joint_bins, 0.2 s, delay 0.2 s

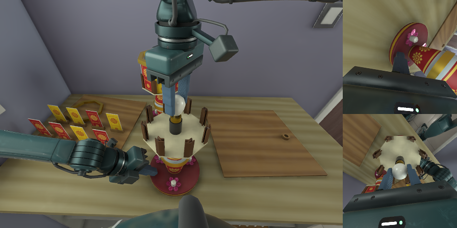R joints 126 11 -97 95 -55 88 20, 363 26 291, 0 -1 -100, -87 49 0, 38. L joints 86 61 -118 137 -135 33 -62, 333 94 35, 27 -59 -76, 31 -69 65, 0. Torso joints 346. Base. Head 6 41. Camera 112 9 482, 75 8 -66, 11 -99 0

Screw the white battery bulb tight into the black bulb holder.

141 125 113 128 142 118 208 75 128 128 128 128 128 128 128 0 128 128 128 128 128 128
